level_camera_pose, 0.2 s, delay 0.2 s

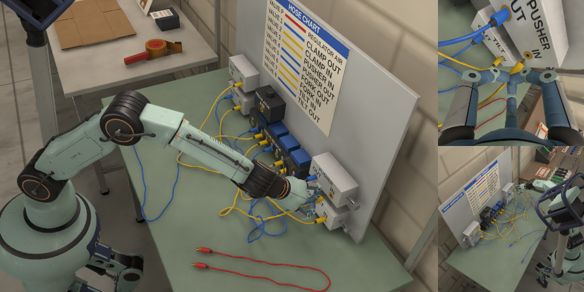R 264 952 751, 68 69 25, 62 -36 -70, 1, tips 0 -9 134, 5 3 130, -8 6 135. Base. Camera 1105, 0 70 72, 100 0 0
R566738438568569525562464430001t500500500i500500500m500500500 B500500500

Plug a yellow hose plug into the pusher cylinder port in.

R567737439569569524561464430000t500506496i497498498m509493493
